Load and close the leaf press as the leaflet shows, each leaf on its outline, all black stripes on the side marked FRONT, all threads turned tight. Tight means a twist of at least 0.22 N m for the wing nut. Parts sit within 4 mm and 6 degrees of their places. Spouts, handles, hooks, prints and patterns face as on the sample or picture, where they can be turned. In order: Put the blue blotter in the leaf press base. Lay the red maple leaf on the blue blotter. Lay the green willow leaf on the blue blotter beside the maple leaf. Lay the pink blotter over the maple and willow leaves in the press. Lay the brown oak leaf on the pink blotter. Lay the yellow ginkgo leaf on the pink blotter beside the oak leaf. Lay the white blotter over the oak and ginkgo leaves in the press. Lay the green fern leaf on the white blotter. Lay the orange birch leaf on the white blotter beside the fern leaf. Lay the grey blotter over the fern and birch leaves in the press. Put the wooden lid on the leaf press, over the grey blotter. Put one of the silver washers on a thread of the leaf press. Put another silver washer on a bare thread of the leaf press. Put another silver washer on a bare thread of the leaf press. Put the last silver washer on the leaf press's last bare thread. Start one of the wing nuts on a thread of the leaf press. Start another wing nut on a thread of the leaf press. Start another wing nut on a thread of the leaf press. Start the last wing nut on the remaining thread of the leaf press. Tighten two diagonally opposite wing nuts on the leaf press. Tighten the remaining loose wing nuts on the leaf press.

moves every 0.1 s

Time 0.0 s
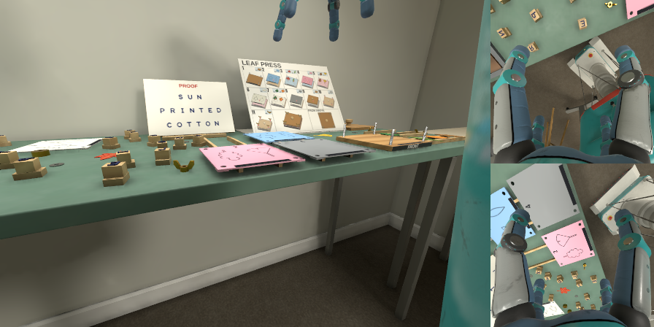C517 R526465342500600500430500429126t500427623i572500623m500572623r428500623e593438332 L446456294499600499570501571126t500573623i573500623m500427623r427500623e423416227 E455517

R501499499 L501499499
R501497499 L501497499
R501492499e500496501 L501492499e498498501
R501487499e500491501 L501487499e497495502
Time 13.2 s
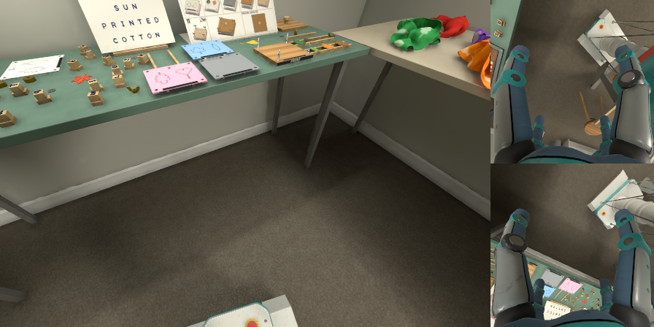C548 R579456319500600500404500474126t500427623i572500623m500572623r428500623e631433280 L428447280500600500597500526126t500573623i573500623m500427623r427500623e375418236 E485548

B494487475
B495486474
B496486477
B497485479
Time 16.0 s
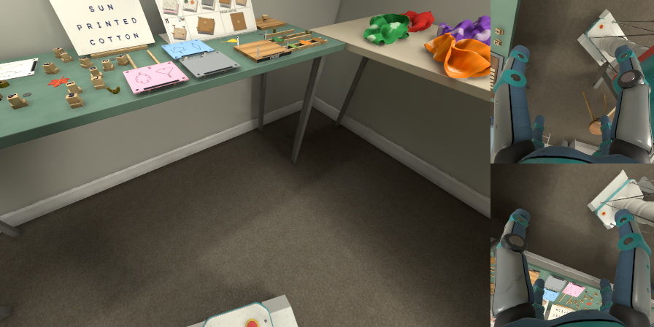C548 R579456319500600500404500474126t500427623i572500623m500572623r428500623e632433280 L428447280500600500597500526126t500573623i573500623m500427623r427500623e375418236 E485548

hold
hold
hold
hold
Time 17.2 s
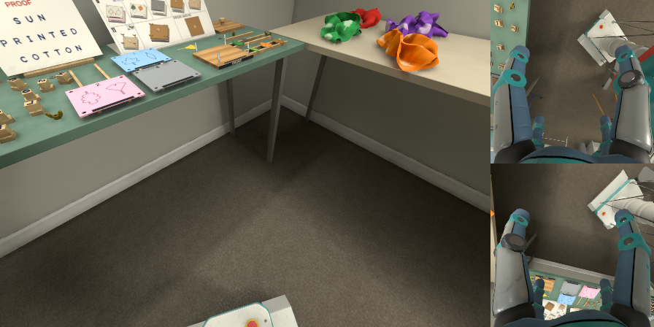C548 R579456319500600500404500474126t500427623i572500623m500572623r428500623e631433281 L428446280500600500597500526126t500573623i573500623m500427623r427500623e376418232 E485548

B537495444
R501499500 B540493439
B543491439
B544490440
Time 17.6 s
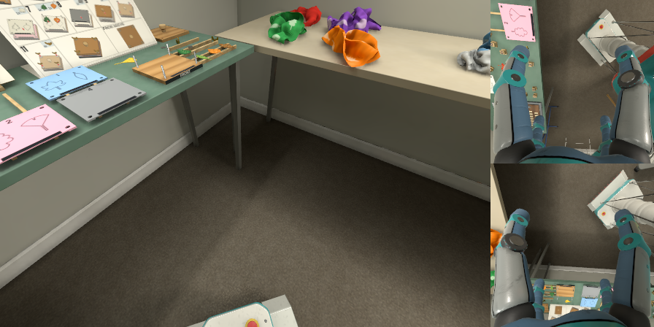C548 R579456319500600500404500474126t500427623i572500623m500572623r428500623e632433279 L428447280500600500597500526126t500573623i573500623m500427623r427500623e375418237 E485548

L501499501 B545489439
B545487441
L501499500 B544486445
B541484449
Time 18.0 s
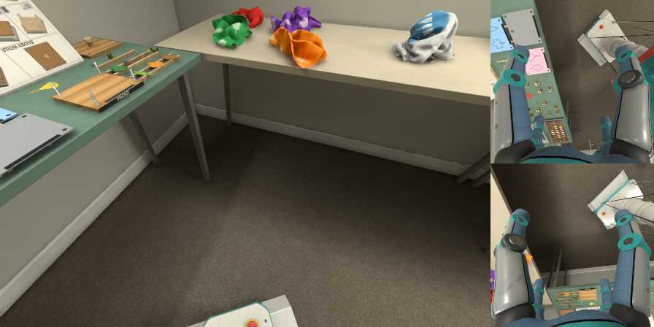C548 R579456319500600500404500474126t500427623i572500623m500572623r428500623e631433281 L428447280500600500597500526126t500573623i573500623m500427623r427500623e376418231 E485548

B538483455
B534482463
B529480471
R500499500 B523479479
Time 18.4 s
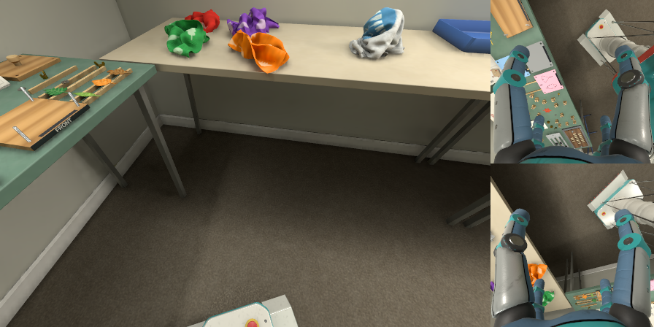C548 R579456319500600500404500474126t500427623i572500623m500572623r428500623e632433280 L428447280500600500597500526126t500573623i573500623m500427623r427500623e376418233 E485548

B517478490
B512476500
R500498498 B505475510
L500498496 B503475522
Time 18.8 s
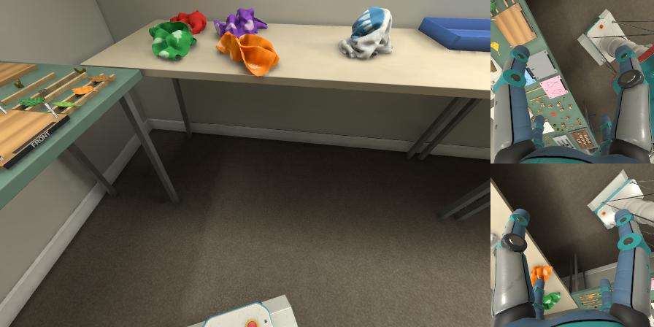C548 R579456319500600500404500473126t500427623i572500623m500572623r428500623e632433278 L428446280500600500596500526126t500573623i573500623m500427623r427500623e376418237 E485548

B507476524
B516477535
B525478556
R497500505 B533479574
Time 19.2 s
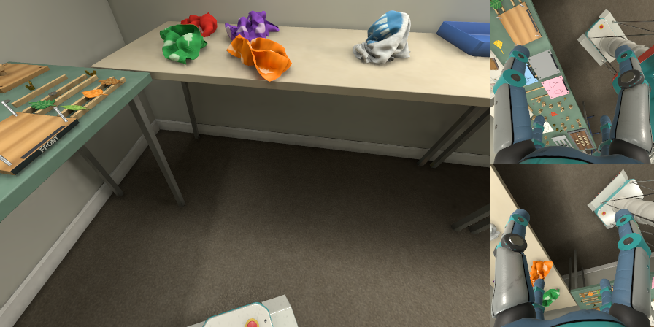C548 R579456319500600500404500474126t500427623i572500623m500572623r428500623e633433276 L428446280499600500597500526126t500573623i573500623m500427623r427500623e376418236 E485548

B540481587
R499499500 L499499498 B546485597
B550488602
B553491607
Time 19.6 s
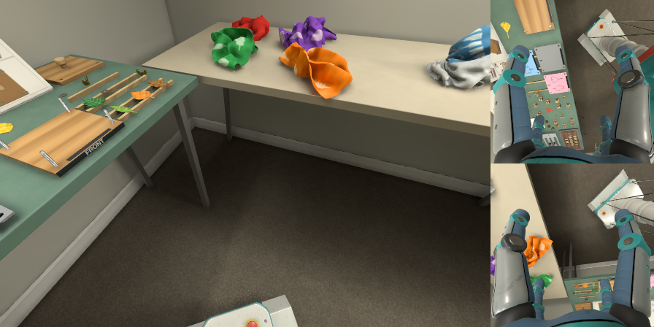C548 R578456320500600500404500474126t500427623i572500623m500572623r428500623e634433274 L427447279500600500597500526126t500573623i573500623m500427623r427500623e376418237 E485548

R499499500500499500500 L499499500500499500500 B554494608
B555498605
B552501601
B548503592
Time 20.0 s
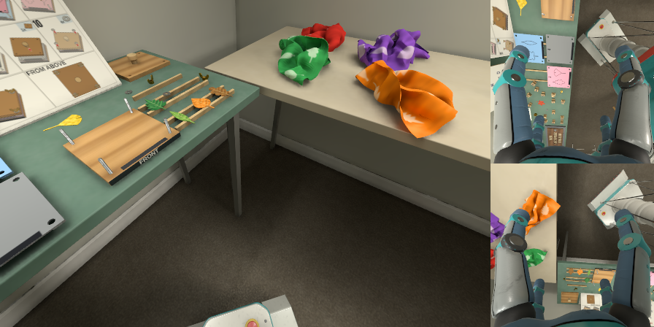C548 R578456320500600500404500473126t500427623i572500623m500572623r428500623e634433273 L427447279499600500596501527126t500573623i573500623m500427623r427500623e376418237 E485548

B544506574
B537508554
R500498499500501500500 L500499500500501500500 B529510533
R501498497 L501498499 B520511510
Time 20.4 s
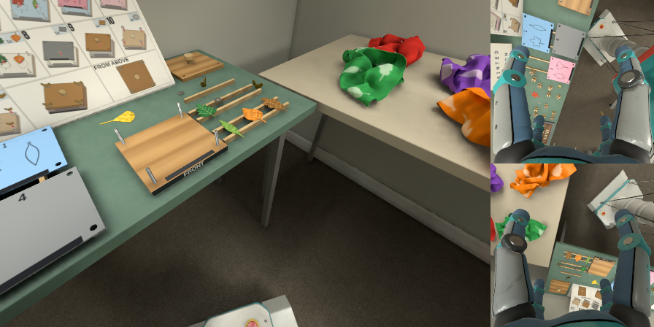C548 R578456320500600500404500474126t500427623i572500623m500572623r428500623e632433278 L427447279500600500597500526126t500573623i573500623m500427623r427500623e376418235 E485548

R503498496 L502498499 B510513490
B502513494
B500513515
B499512537
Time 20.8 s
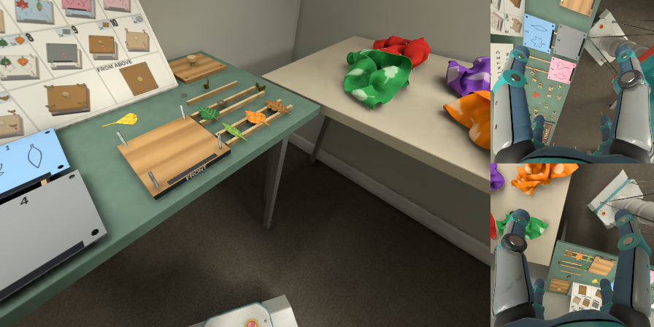C548 R579456319500600500404500474126t500427623i572500623m500572623r428500623e632433278 L428446279499600500597501526126t500573623i573500623m500427623r427500623e375418238 E485548

R496500503 L497500501 B498513544
B498513537
B498514520
R502498499 L501499500
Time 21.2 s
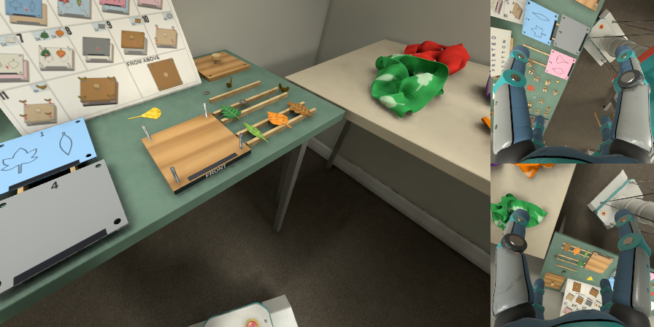C548 R579456319500600500404500474126t500427623i572500623m500572623r428500623e632433280 L428447279500600500597500526126t500573623i573500623m500427623r427500623e375418236 E485548

L501499500
hold
R500499499
hold
hold
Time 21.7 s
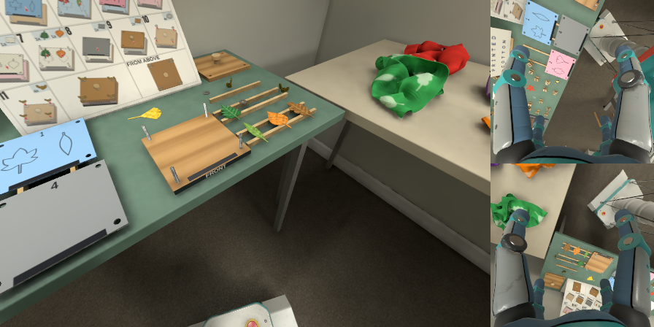C548 R579456319500600500404500474126t500427623i572500623m500572623r428500623e632433280 L428447280500600500597500526126t500573623i573500623m500427623r427500623e375418236 E485548

B500500500 E502500
E517502
E541505
E559508
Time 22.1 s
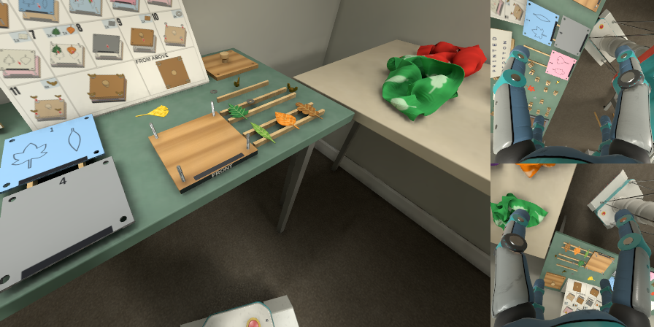C548 R584456314500600500402500480126t500427623i572500623m500572623r428500623e634433271 L431447284500600500598500520126t500573623i573500623m500427623r427500623e376418243 E489548

E557508
hold
hold
hold
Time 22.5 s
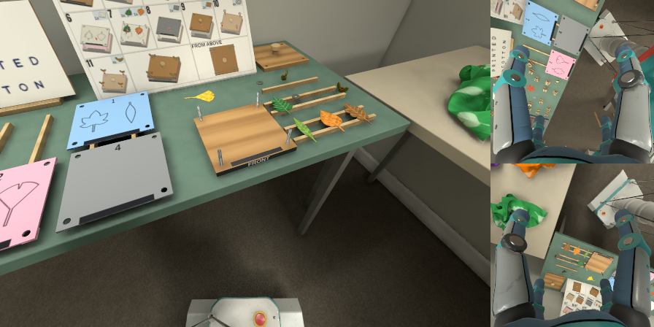C550 R598456297500600500400500499126t500427623i572500623m500572623r428500623e639433245 L442446297500600500600500501126t500573623i573500623m500427623r427500623e380418268 E500550

hold
hold
hold
hold
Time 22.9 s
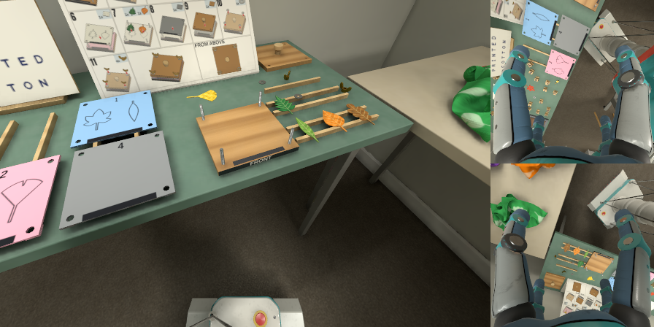C550 R598455296500600500400500499126t500427623i572500623m500572623r428500623e639433244 L442446297500600500600500500126t500573623i573500623m500427623r427500623e380418269 E500550

Lt500501500i501500500m500499500r499500500
Lt500509496i509500496m500491496r491500496
Lt500520488i520500488m500480488r480500488
Lt500527480i528500480m500472480r472500480
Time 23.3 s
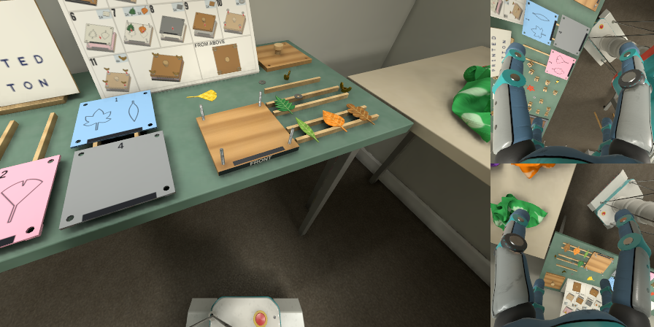C550 R598455296500600500400500499126t500427623i572500623m500572623r428500623e639433244 L442446297500600500600500500126t500581620i580500620m500420620r420500620e380418269 E500550

Lt500524480i525500479m500475479r475500479
hold
Lt500507493
hold
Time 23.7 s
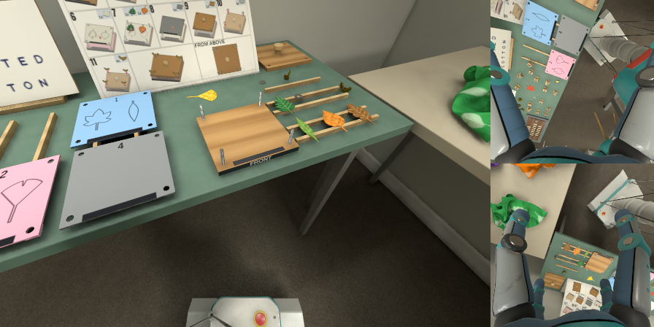C550 R598455296500600500400500499126t500427623i572500623m500572623r428500623e639433244 L442446297500600500600500500126t500603601i603500602m500397602r397500602e380418269 E500550

hold
L499508503500499500500t500497503i493500507m500507507r507500507
L497520508500498500500t500488509i488500510m500512510r512500510
L494533515500496500500t500489509i489500509m500511509r511500509
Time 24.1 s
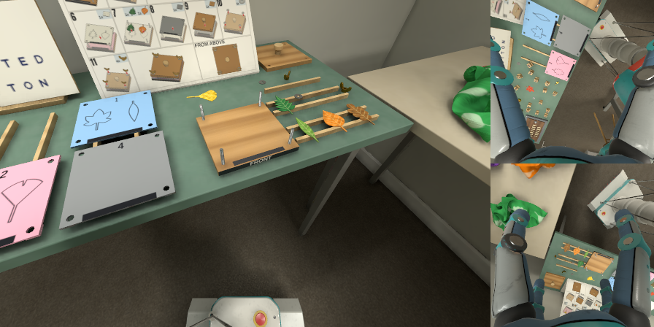C550 R598455296500600500400500499126t500427623i572500623m500572623r428500623e639433244 L442449298500600500600500501126t500603602i601500604m500399604r399500604e379420269 E500550

L493543520500495500500t500494503i495500503m500505503r505500503
L492550523500494500500i501500498m500499498r499500498
L492553524500494500500t500503495i503500496m500497496r497500496e493521507
L492554524501494500500t500495503i515500486m500485486r485500486e495521508
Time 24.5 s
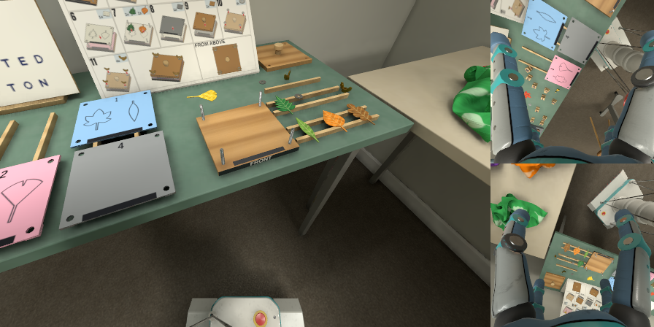C550 R598455296500600500400500499126t500427623i572500623m500572623r428500623e639433244 L438471309500600499599500510126t500593610i590500614m500410614r410500614e376428272 E500550

L492555524501494500500t500499501i509500492m500491492r491500492e497523510
L492555524500493500500t500492505i496500503m500504503r504500503e499523511
L492555524500493500500t500496503i499500501m500501501r502500501
L492555524501494500500i491500506m500509506r509500506
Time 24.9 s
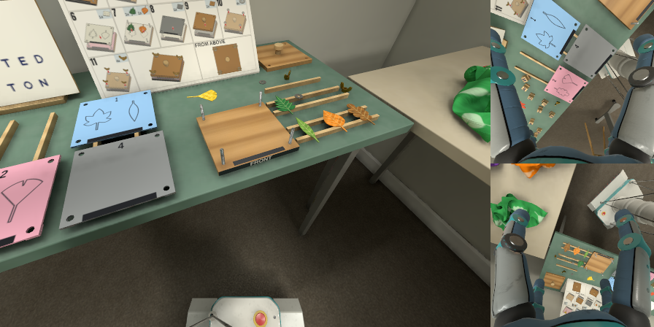C550 R598455296500600500400500499126t500427623i572500623m500572623r428500623e639433244 L435496319500600499598500520126t500586614i594500610m500406610r406500611e376438277 E500550

L491555524501494500500r506500503
L491555525501494500500i494500503m500506503r507500504
L492554524500494500500i499500500m500501500r502500501
L492554524500494500500i498500501m500502501r503500502
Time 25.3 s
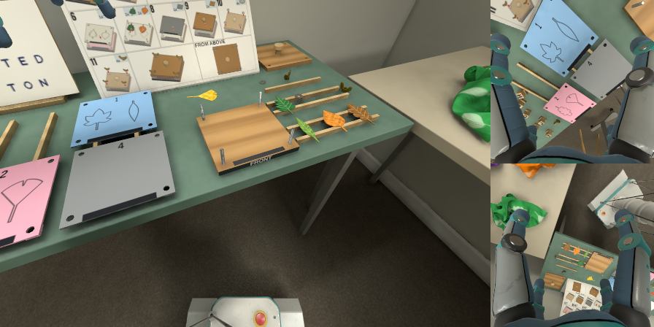C550 R598455296500600500400500499126t500427623i572500623m500572623r428500623e639433244 L431520330500600499596500529126t500586615i588500613m500412613r413500614e378451283 E500550

L492554524501494500500i497500502m500503502
L492553522501494500500e513529512
L493551518501495500500e514528511
L496541512501497500500e512525508
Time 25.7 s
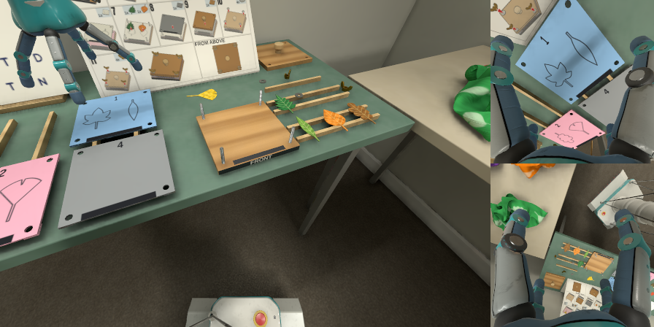C550 R598455296500600500400500499126t500427623i572500623m500572623r428500623e639432244 L428543340500600499593500537126t500586615i586500615m500414615r414500615e384464288 E500550

L498531506e509519505
L499519501
L499510499
L500503500
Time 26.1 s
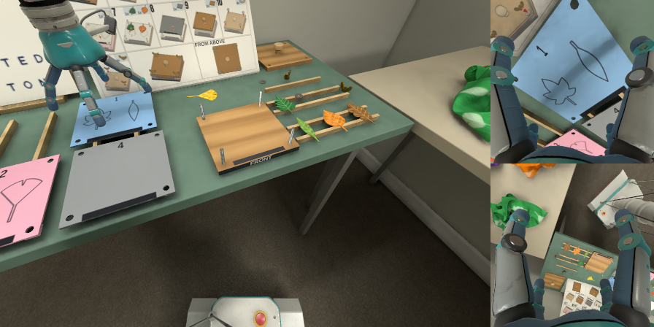C550 R598455296500600500400500499126t500427623i572500623m500572623r428500623e639433244 L427554342500600500593500538126t500586615i586500615m500414615r414500615e386470290 E500550

hold
L500499499
hold
hold
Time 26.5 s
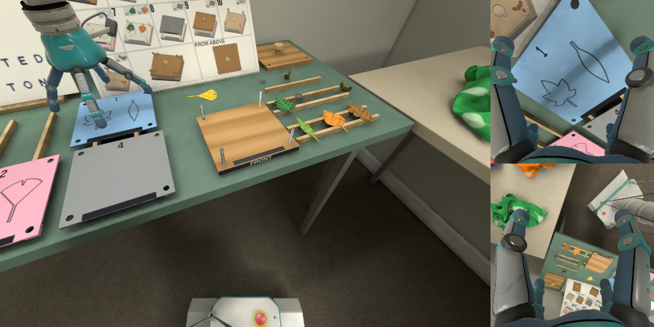C550 R598455296500600500400500499126t500427623i572500623m500572623r428500623e639433244 L427555342500600500593500538126t500586615i586500615m500414615r414500615e386470290 E500550

hold
L502506500
L503514501
L503518500
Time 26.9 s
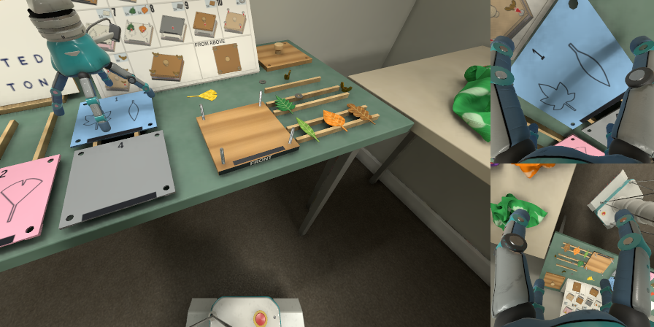C550 R598455296500600500400500499126t500427623i572500623m500572623r428500623e639433244 L428558342500600500593500538126t500586615i586500615m500414615r414500615e387472290 E500550

L501518500
L501515500
L500510500
L500506499
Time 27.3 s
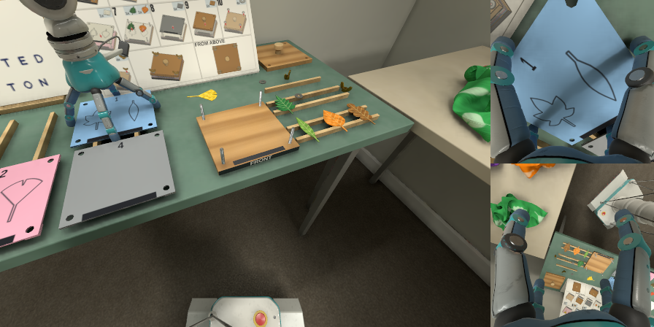C550 R598455296500600500400500499126t500427623i572500623m500572623r428500623e639433244 L429564342500600500593500538126t500586615i585500615m500414615r414500615e390477291 E500550

hold
hold
Lt500498501i497500502m500503502r503500502
Lt500497502i494500503m500506503r506500503
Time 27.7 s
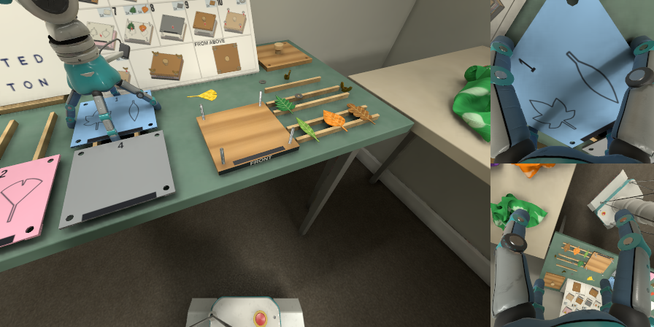C550 R598455296500600500400500499126t500427623i572500623m500572623r428500623e639433244 L429565342500600500593500538126t500586615i586500615m500414615r414500615e390477291 E500550

hold
Li495500503
Lm500503502r504500502
hold
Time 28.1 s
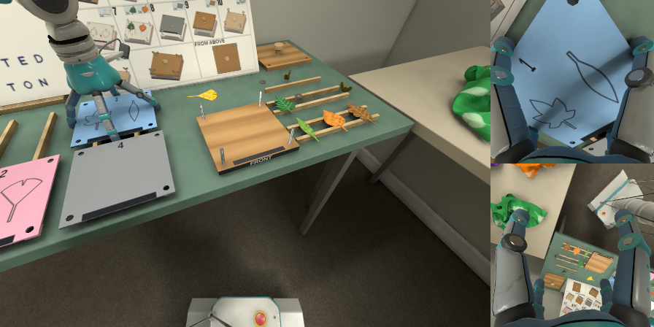C550 R598455296500600500400500499126t500427623i572500623m500572623r428500623e639433244 L429565342500600500593500538126t500585615i585500615m500416616r415500615e390477291 E500550

hold
Ri502500499r498500499
Ri508500496r492500496
Ri516500491r484500491
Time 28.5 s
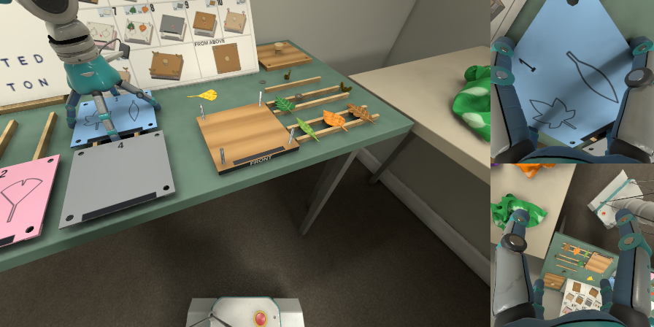C550 R598455296500600500400500499126t500427623i573500623m500572623r427500623e639433244 L429565342500600500593500538126t500585616i585500616m500415616r415500615e390477291 E500550

Ri516500491r484500491
Ri514500491r486500491
Ri510500493r490500493
Ri508500494r492500494
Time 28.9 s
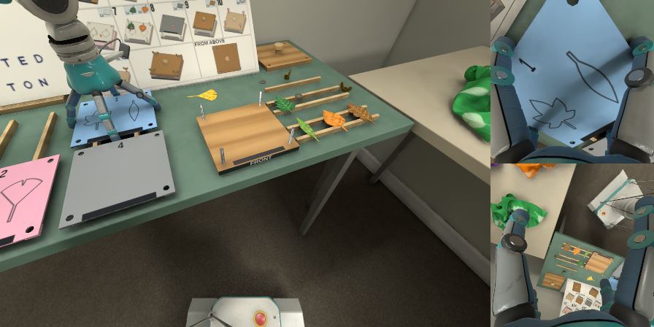C550 R598455296500600500400500499126t500427623i591500613m500572623r409500613e639433244 L429565342500600500593500538126t500585616i585500616m500415616r415500615e390477291 E500550

hold
hold
Rt500508500m500492500 L500493500
Rt500512500m500488500 L500486499
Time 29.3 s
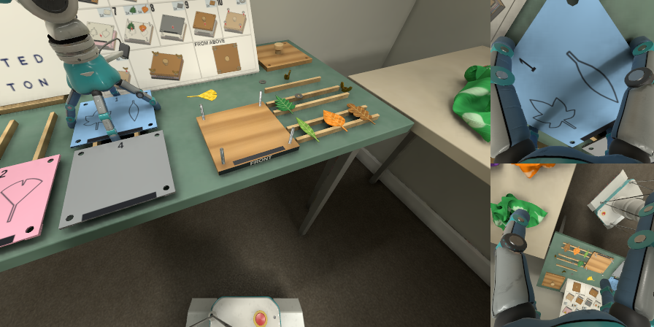C550 R598455296500600500400500499126t500429623i596500608m500571624r404500608e639433244 L429564342500600500593500538126t500585616i585500616m500415616r415500615e389476291 E500550

Rt500512500m500489500 L500476500
Rt500509499m500490499 L503469499
Rt500507500m500490500 L510462498
Rt500505500m500489500 L519460496
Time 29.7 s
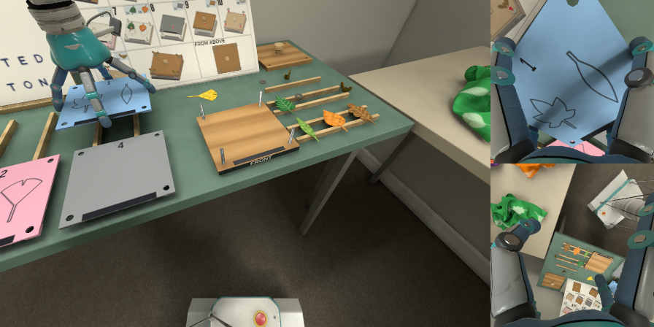C550 R598455296500600500400500499101t500443623i596500608m500557623r404500608e639433244 L430552342500600500593500538126t500585616i585500616m500415616r415500615e387469291 E500550

Rt500505500m500488500 L533469494
Rt500506500m500489500 L545480491500499500500t500497501i497501502r505501503
Rt500507500m500489497 L552491490
Rt500508500m500495499 L553496490
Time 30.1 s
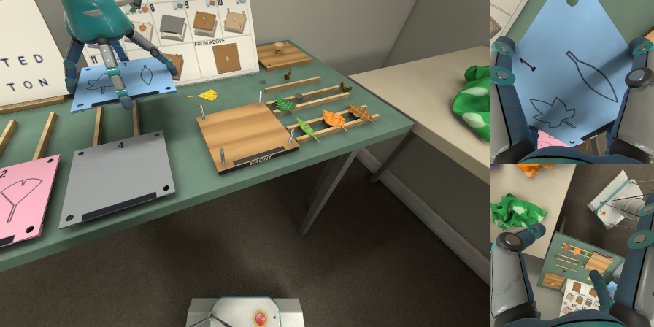C550 R598455296500600500400500499084t500448623i596500608m500545623r404500608e639433244 L445543339500600500592500538126t500584616i585500616m500415616r415500615e394466295 E500550

Rt500508500m500496497 L553499489
Rt500508498 L553499489
Rt500499500m500495498 L553498490e540501512
Rt500510499i498500502m500483495r502500502 L553498490
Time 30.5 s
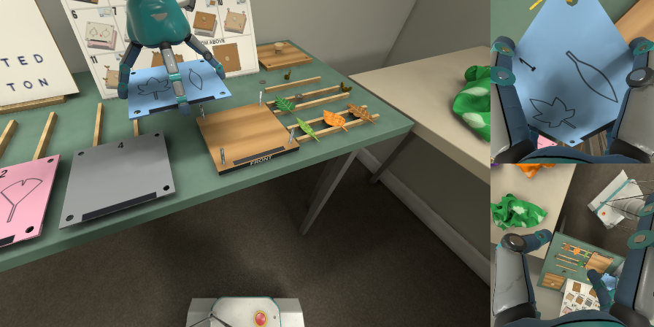C550 R598455296500600500400500499068t500458622i596500608m500539620r404500608e639433244 L471543334500600500592500538126t500584616i585500616m500415616r416500616e410467301 E500550

Rt500504500i499500500m500496500r501500500 L552499489
Rt500512497i498500502m500489497r502500502 L552500489
Rt500498498i501500499m500509502r499500499 L546505491
Rt500497498i503500497r497500497 L537512492
